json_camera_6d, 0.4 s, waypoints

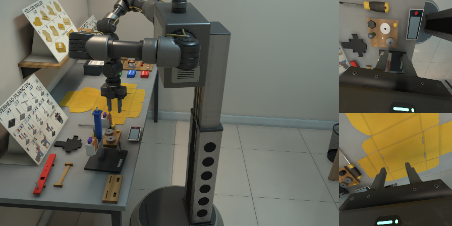R -332 -217 1971, -4 87 50, 20 -48 85, 53. L -260 -17 1620, -3 87 50, 97 14 -19, 38. Base. Camera 1002, 4 -86 -50
{"right": {"position": [-0.332, -0.217, 1.971], "rotation": [-0.979, -0.132, 0.154, 0.199, -0.483, 0.853], "gripper": 0.053}, "left": {"position": [-0.260, -0.017, 1.620], "rotation": [0.234, -0.479, 0.846, 0.972, 0.144, -0.187], "gripper": 0.038}, "base": [0.000, 0.000, 0.000]}

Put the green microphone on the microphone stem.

{"right": {"position": [-0.332, -0.217, 1.971], "rotation": [-0.979, -0.131, 0.154, 0.199, -0.483, 0.853], "gripper": 0.053}, "left": {"position": [-0.346, 0.009, 1.670], "rotation": [0.496, -0.421, 0.759, 0.868, 0.275, -0.414], "gripper": 0.038}, "base": [0.000, 0.000, 0.000]}
